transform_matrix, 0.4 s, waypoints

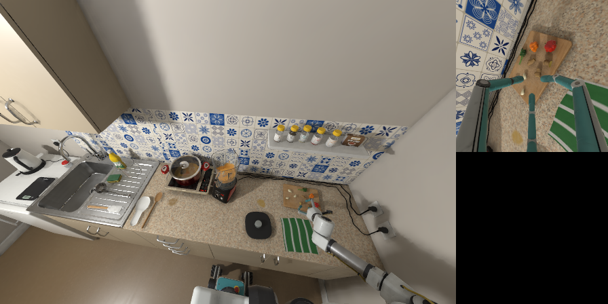R 578 -447 1019, 69 -7 -72, -71 8 -69, 44, tips 0 -28 200, 25 14 200, -24 14 199. Base. Camera 53 1 2034, 67 11 -73, 16 -99 -1
matrix: -0.108 -0.715 0.691 0.578 -0.994 0.080 -0.072 -0.447 -0.003 -0.695 -0.719 1.019; gripper: 0.044; thumb: 0.000 -0.028 0.200; index: 0.025 0.014 0.200; middle: -0.024 0.014 0.199
base: 0.000 0.000 0.000

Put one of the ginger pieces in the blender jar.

matrix: -0.071 -0.705 0.705 0.570 -0.997 0.047 -0.053 -0.496 0.004 -0.707 -0.707 0.982; gripper: 0.043; thumb: 0.000 -0.027 0.199; index: 0.024 0.014 0.199
